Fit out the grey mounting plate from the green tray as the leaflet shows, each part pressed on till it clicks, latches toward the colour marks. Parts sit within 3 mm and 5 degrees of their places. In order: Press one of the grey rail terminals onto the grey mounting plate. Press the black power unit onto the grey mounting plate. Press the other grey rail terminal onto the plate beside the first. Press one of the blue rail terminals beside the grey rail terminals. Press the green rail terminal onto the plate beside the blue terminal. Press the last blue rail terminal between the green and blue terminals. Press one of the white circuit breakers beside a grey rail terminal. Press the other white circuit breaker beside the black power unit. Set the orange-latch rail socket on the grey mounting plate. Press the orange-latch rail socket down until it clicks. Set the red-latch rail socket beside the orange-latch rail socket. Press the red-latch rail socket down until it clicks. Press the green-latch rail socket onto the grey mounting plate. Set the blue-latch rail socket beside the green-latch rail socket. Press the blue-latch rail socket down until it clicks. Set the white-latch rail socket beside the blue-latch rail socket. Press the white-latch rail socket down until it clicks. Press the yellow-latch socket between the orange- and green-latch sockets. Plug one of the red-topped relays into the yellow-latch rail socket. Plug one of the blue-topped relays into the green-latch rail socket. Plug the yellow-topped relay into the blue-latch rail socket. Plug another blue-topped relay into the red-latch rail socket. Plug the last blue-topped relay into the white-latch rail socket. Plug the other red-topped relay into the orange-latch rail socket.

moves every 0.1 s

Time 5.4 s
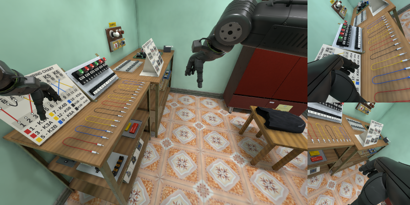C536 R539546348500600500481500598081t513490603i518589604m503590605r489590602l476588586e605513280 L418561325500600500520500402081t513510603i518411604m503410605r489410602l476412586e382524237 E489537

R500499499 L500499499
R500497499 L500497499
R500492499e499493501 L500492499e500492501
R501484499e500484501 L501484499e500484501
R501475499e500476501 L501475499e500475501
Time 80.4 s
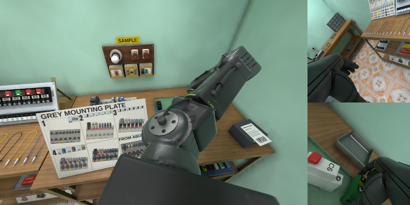C542 R583640388500600500599499515039t513504604i513574606m505537562r491534555l482533550e566541333 L376559195500600500597500474081t513510603i518411604m503410605r489410602l476412586e438521124 E425543

Rt499504500i499496500
Rt499504500i499496500
Rt500504500i500496500
Rt500504500i500496500
hold
Rt501513499i501487499m500500498r500500498l500500499
Rt502522497i502478497m500500497l500500498
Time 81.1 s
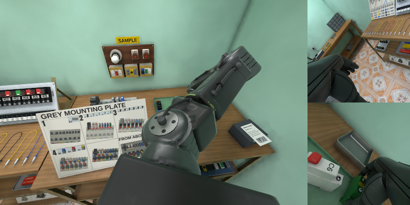C542 R583640388501600500599499515032t512509604i513570606m505537562r491534555l482533550e566541333 L376559195500600500597500474081t513510603i518411604m503410605r489410602l476412586e438521124 E425543

R501496499t502524496i502476496r500500497
R501490499t502526495i503475495m500500497l501500498
R501480499r500500498l501500498
R500469499m500500497r500500498
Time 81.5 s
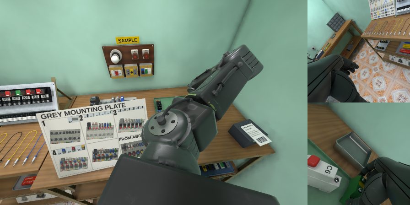C542 R584637388501600500599499515030t512510604i514569606m505537558r492534552l483533547e567539331 L376559195500600500597500474081t513510603i518411604m503410605r489410602l476412586e438521124 E425543

R490464501500496501500r500500498l500500498
R473465504500490500500
R455471507500483500500i501475494m500500498r500500498l500500498
R441480509500478500500
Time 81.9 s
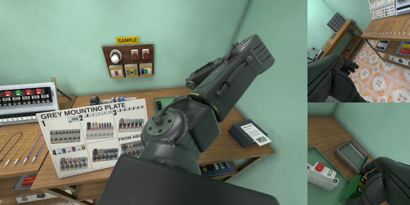C542 R577626389500600500597499524030t512510604i514569606m505537556r492534550l482533545e567532329 L376559195500600500597500474081t513510603i518411604m503410605r489410602l476412586e438521124 E425543

R434487510500475500500e492494506
R431492511500474500500m500501498r500501498l500501499
R430495511500474501500
R430497511500474501500
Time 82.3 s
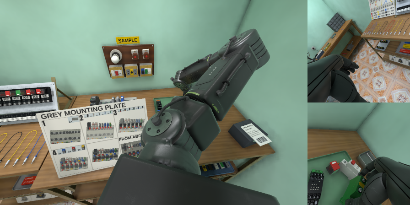C542 R555623393501600500587499550031t512510605i513568605m505538553r492535548l482534544e564530331 L376559195500600500597500474081t513510603i518411604m503410605r489410602l476412586e438521124 E425543

R430499511500474501500
R430499511500474501500
R431499511501474501500
R431499511501474501500
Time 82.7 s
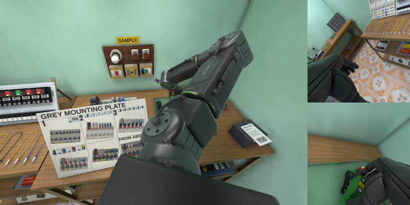C542 R533623396500600500569500572031t512510605i513568605m505538553r492535548l482534543e559532337 L376559195500600500597500474081t513510603i518411604m503410605r489410602l476412586e438521124 E425543

R431499511501474500500
R431499510500474500500
R431499510500474501500e479519518
R431500511500474501500
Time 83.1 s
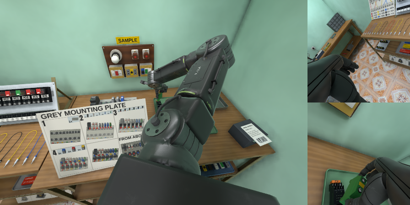C542 R510623400501600500545500589031t512510605i513568605m505538553r492535548l482534543e552537343 L376559195500600500597500474081t513510603i518411604m503410605r489410602l476412586e438521124 E425543

R431500511501474501500
R431501511501474501500
R431503511501474501500
R432505511501474501500
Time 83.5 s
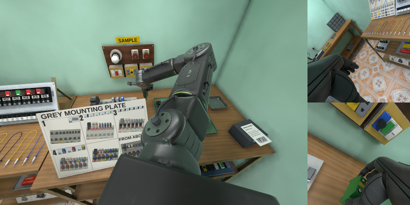C542 R488624404500600500518500598031t512510605i513568605m505538553r492535548l482534543e543543349 L376559195500600500597500474081t513510603i518411604m503410605r489410602l476412586e439521124 E425543

R435509510501476501500
R441514509501478501500
R453519507501483501500
R470522505501488501500
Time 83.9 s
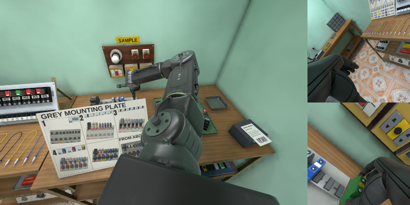C542 R468628407500600500493500600031t512510605i513568605m505538553r492535548l482534543e532551353 L376559195500600500597500474081t513510603i518411604m503410605r489410602l476412586e439521124 E425543

R485520502
R495513500
hold
hold
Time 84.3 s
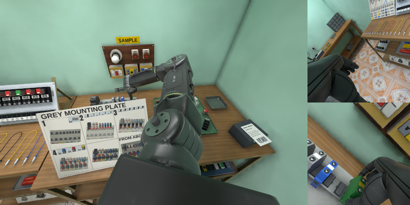C542 R464633408500600501487499599031t512510605i513568605m505538553r492535548l482534543e528554354 L376559195500600500597500474081t513510603i518411604m503410605r489410602l476412586e439521124 E425543

R501500499500500500500
hold
hold
Rt503528494i503473494r500501499l500501499
R501499500t503530493i503472493
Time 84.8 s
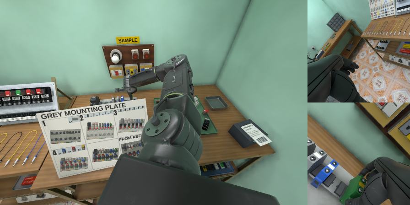C542 R464634408500600500487500599031t512510605i513568605m505538553r492535547l482535543e528554354 L376559195500600500597500474081t513510603i518411604m503410605r489410602l476412586e439521124 E425543

R501501500499500500500i503471493
R501503499
R501505499
R501506499
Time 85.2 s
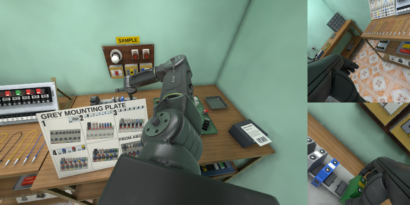C542 R464635408500600499487501599031t513510605i513568605m505538553r492536547l482535543e527555354 L376559195500600500597500474081t513510603i518411604m503410605r489410602l476412586e439521124 E425543

R501506499
R501506499
R500506499
R500507499
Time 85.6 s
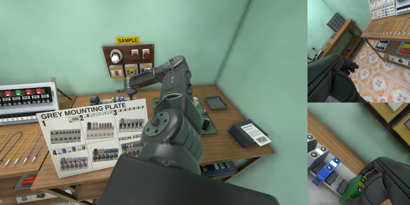C542 R464637408500600499487501599031t512510605i513568605m505538553r492536547l482535542e527556355 L376559195500600500597500474081t513510603i518411604m503410605r489410602l476412586e439521124 E425543

R500508499
R501509500
R501511500
R501512500500500500500
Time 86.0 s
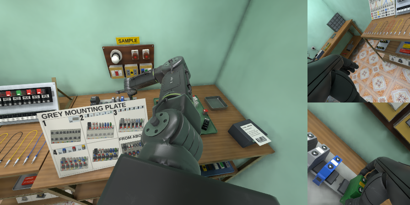C542 R464638409499600500487500599031t512510605i513568605m505538553r492536547l482535542e525556356 L376559195500600500597500474081t513510603i518411604m503410605r489410602l476412586e438521125 E425543

R501514500
R500516500
R500516500
R501501501
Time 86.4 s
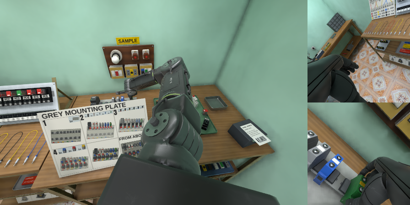C542 R464639409499600500487500599031t512510604i513568605m505538553r492536547l482535542e525557356 L376559195500600500597500474081t513510603i518411604m503410605r489410602l476412586e438521125 E425543

hold
hold
hold
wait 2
R500502499t502523496i502479496
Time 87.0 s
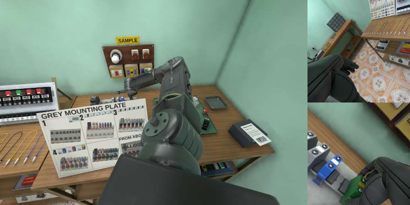C542 R464638409499600500487500599031t512510604i513568605m505538553r492536547l482535542e526556355 L376559195500600500597500474081t513510603i518411604m503410605r489410602l476412586e439521124 E425543

R500501499t500508499i500493499
R500500499t500499500i500501500
R501498500t500498500i500501500 L501500500
R501492499t500498500i500501500
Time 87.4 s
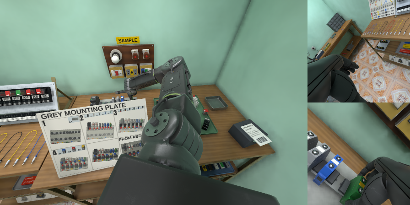C542 R464638408500600500487500599035t512507604i513570605m505538553r492536547l482535542e526556355 L376559195500600500597500474081t513510603i518411604m503410605r489410602l476412586e439521124 E425543

R501485499t500498500i500502500
R502475497501498500500t500494500i500505500m500500501r500500501l500500501
R505468495502494501500t501492500i500509500m500499505r500498503
R511468489504485501500t501494500i500506500m500500505r500499505l500499503
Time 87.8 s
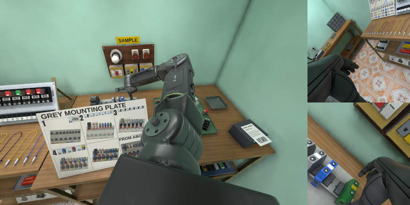C542 R465631408499600501484499599044t512501604i513577605m505537556r492534549l481535543e529553354 L376559195500600500597500474081t513510603i518411604m503410605r489410602l476412586e439521124 E425543

R517474483506476502500t501498500m500500505r500499503l501498505
R522482477508469503500m500500505r500500502
R525488474509465504500t500501500m500499504r500501503l500500502
R526493472508463505500m500499503r500500503l500500501
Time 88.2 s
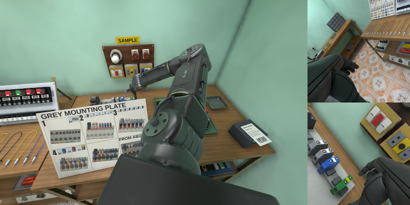C542 R470625403495600508457490590045t513500604i513578605m505537561r492534552l482533548e540544350 L376559195500600500597500474081t513510603i518411604m503410605r489410602l476412586e439521124 E425543

R527496471507462505500l500500501
R527498471506461506500r500500502
R528500471505461506500l500500501
R528501471503460505500r500500501l500500501
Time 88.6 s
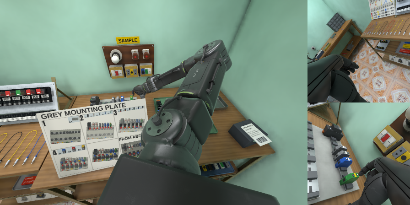C542 R479624393484598513422479559045t513500604i513578605m505536562r492534555l482533549e552539344 L376559195500600500597500474081t513510603i518411604m503410605r489410602l476412586e439521124 E425543

R529501471502460505500
R529501472501460504500
R528501473500460503500
R528501473500460502500
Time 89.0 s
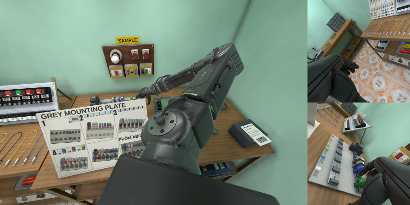C542 R487624384476597506405475520045t513500604i513578605m505536562r492534555l482533550e559540339 L376559195500600500597500474081t513510603i518411604m503410605r489410602l476412586e438521124 E425543

R527500474500460501500
R527500474499460499500
R527500474499460498500
R527500473500460496500
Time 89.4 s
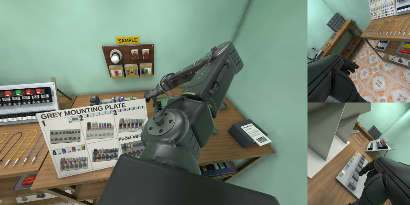C542 R495624376476597495406475478045t513500604i513578605m505536562r492534555l482533550e558539339 L376559195500600500597500474081t513510603i518411604m503410605r489410602l476412586e438521124 E425543

R526500473501460495500
R525500473502460494500
R525499474503461494500
R525500473504461493500
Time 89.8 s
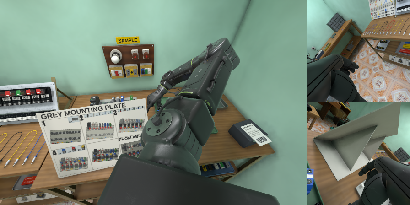C542 R503624367485598490423482439045t513500604i513578605m505536562r492534555l482533550e555537341 L376559195500600500597500474081t513510603i518411604m503410605r489410602l476412586e438521124 E425543

R525500473505461493500
R525501473507461493500
R524502473508462494500
R523503475508464495500e500490497
